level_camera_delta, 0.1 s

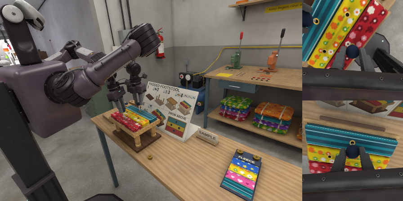R -116 375 822, 0 100 0, 84 0 -54, 28. L -202 372 747, 18 98 -6, -31 0 -95, 28. Base. Camera 589, -4 41 91, 99 10 0

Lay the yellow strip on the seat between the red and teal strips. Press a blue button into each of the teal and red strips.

R499510500500500500487 L499510501500500500487 B500500500
